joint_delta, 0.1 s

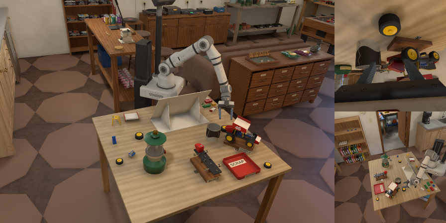R joints 11 44 108 88 -45 146, 609 -268 119, 21 -76 -61, 97 23 4, 70. Torso joints 533. Base. Camera 664 -1895 1148, -25 81 -54, 95 32 5

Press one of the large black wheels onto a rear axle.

R470571460524439535500
